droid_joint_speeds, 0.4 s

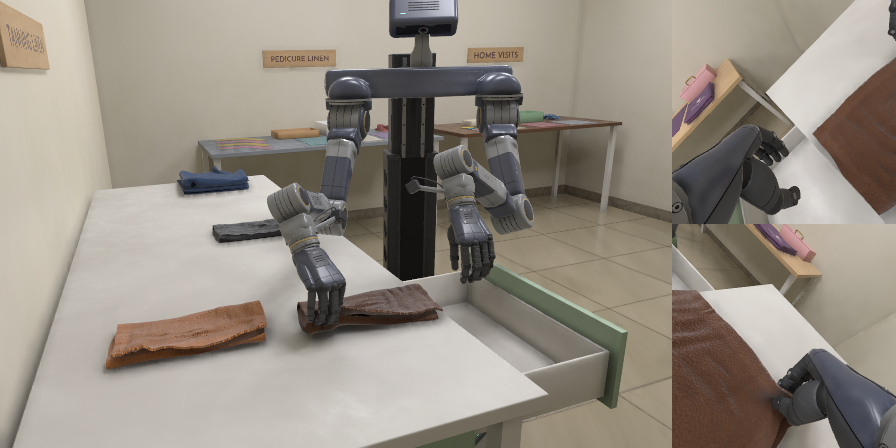R joints 20 47 -3 60 30 -82 -47, 634 -293 839, 0 0 -100, 85 52 0, 0, tips 16 35 125, 22 52 126, 4 50 126, -12 47 122, -28 49 109. L joints -8 43 -36 87 0 -101 48, 522 -7 878, -9 -1 -100, -99 -14 9, 45, tips 15 -17 125, 21 -77 125, 4 -77 125, -12 -78 122, -28 -79 109. Torso joints 539. Base. Camera 1557 -313 1301, -96 4 -28, 5 100 -3

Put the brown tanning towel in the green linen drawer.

[0.00, 0.00, 0.00, 0.00, 0.00, 0.00, 0.00, 1.00, 0.000, 0.000, 0.000, 0.000, 0.000, 0.000, 0.000, 0.000, 0.000, 0.000, 0.000, 0.000, 0.000, 0.000, 0.000, -0.06, 0.07, 0.02, -0.13, 0.01, 0.05, 0.03, 0.48, 0.000, 0.007, 0.000, 0.000, -0.005, 0.000, 0.000, -0.006, -0.001, 0.000, -0.005, 0.000, 0.000, -0.007, 0.000, 0.000, 0.000, 0.000, 0.000]
